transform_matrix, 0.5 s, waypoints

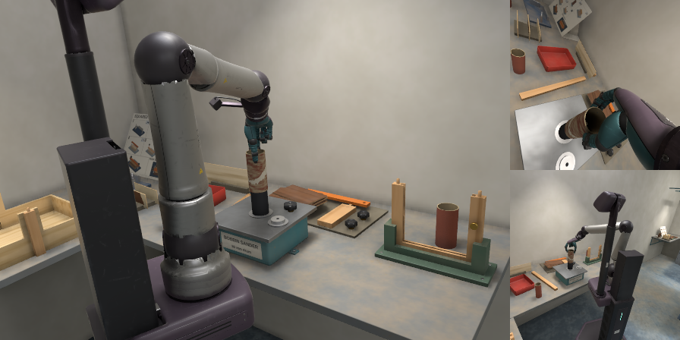R 367 277 1082, 0 0 -100, 48 87 0, 48, tips 15 15 125, 24 77 125, 7 78 125, -10 42 56, -22 42 51. Base. Camera -180 -762 1427, 44 84 -32, 87 -49 -9
matrix: -0.875 0.485 -0.001 0.367 0.485 0.875 0.000 0.277 0.000 -0.001 -1.000 1.082; gripper: 0.048; thumb: 0.015 0.015 0.125; index: 0.024 0.077 0.125; middle: 0.007 0.078 0.125; ring: -0.010 0.042 0.056; little: -0.022 0.042 0.051
base: 0.000 0.000 0.000

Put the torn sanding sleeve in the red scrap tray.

matrix: -0.866 0.500 -0.001 0.365 0.500 0.866 -0.002 0.288 0.000 -0.002 -1.000 1.164; gripper: 0.033; thumb: 0.016 0.030 0.122; index: 0.023 0.069 0.124; middle: 0.006 0.070 0.123; ring: -0.010 0.042 0.057; little: -0.021 0.041 0.052
